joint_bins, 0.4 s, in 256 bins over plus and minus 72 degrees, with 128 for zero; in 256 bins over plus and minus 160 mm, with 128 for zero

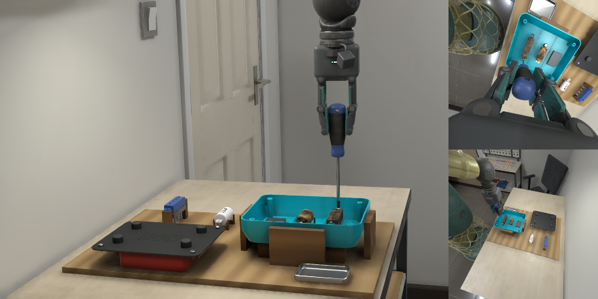R joints 161 15 41 119 -28 -59 141, 536 -1 1097, 0 0 -100, 100 4 0, 31. Torso joints 526. Base. Camera 394 1362 1339, 25 -95 -20, -97 -25 -4

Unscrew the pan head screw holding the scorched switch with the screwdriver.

119 136 138 128 115 122 97 0 128 128 128 128
